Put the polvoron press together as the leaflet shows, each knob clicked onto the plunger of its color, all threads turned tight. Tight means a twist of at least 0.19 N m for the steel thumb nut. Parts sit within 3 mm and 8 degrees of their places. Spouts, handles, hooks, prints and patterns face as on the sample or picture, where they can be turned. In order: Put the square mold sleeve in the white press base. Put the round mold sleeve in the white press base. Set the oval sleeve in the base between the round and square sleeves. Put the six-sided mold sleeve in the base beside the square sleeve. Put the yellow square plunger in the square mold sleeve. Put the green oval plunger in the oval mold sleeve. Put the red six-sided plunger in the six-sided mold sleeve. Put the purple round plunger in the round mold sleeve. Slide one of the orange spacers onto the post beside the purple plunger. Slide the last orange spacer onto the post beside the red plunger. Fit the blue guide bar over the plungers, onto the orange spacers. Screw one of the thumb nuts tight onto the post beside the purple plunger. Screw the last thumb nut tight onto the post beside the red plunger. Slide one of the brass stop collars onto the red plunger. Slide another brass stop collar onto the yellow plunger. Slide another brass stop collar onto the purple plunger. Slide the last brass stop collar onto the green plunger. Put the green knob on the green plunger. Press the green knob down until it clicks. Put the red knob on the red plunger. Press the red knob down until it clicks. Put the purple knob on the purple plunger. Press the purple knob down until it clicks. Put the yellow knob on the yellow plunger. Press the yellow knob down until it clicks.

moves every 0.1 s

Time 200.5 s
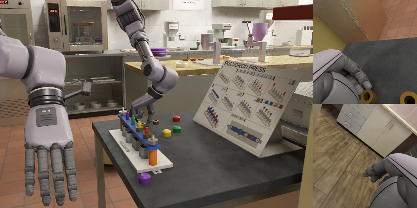C514 R457566380500600500536500407096t515488623i526605624m505606625r484606622l460602603e387482447 L486593544500600500595500468024t515474624i522435625m505435625r489460566l473462559e473490578

Lt500495500i500505500m500505500
Lt500495500i500505500m500505500
Lt500500499i500500499m500505500
Lt501492498i500503499m500502499r500500499
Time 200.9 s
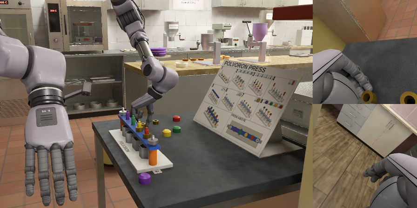C514 R457566380500600500536500407096t515488623i526605624m505606625r484606622l460602603e387482447 L486593544500600500595500468018t515472625i522439626m505439626r489460566l473462559e473490578

Lt501484495i499507498m500505497r500500497l500500498
L500498500
L500489498t501486496m500506497r500500497l500500497
L498477495i499508498m500507497r500500497
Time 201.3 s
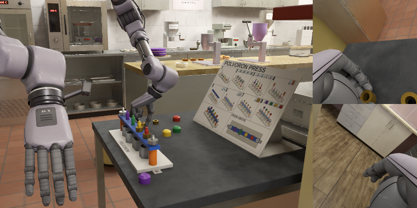C514 R457566380500600500536500407096t515488623i526605624m505606625r484606622l460602603e387482447 L486591543500600500595500468016t515470624i522439626m505439625r489460563l473462557e473489579

L495467488t502486496i499508497m500508497r500500497l500500498
L492461480t502484496i499509497r500500497l500500498
L490461473t502482495m500509496r500499497l500500498
L489464469t503480494i499510497m500509496r500499497l500499498
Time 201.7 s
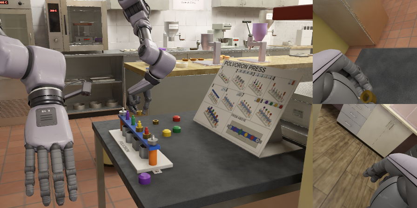C514 R457566380500600500536500407096t515488623i526605624m505606625r484606622l460602603e387482447 L483576536501600500595499467015t515470624i522439625m505439625r489460559l473462554e480481584

L487468466l500499498
L486472463m500510496r500499498l500499498
L486477462
L487484463
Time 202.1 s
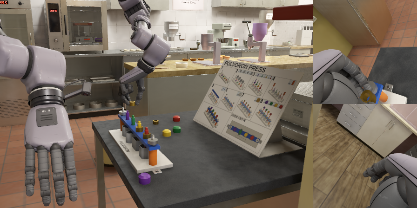C514 R457566380500600500536500407096t515488623i526605624m505606625r484606622l460602603e387482447 L478563521501600500595499468015t515470624i522439626m505439625r488459556l473461552e479485580

L489496471i499510496r500498499l500499499
L493506482
L496507492
hold
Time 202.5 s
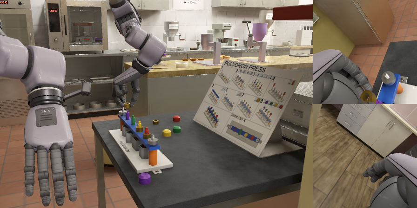C514 R457566380500600500536500407096t515488623i526605624m505606625r484606622l460602603e387482447 L474564512500600500595500468015t515470624i522439625m505439625r488457555l472460551e471494573

hold
hold
hold
L501502501
L501504501
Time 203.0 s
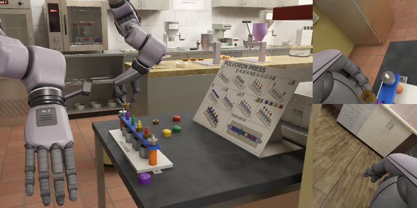C514 R457566380500600500536500407096t515488623i526605624m505606625r484606622l460602603e387482447 L474564512500600500595500468015t515470624i522439625m505439625r488457555l472460551e471494573

L501505501
L500505500
L500505500
L500506500
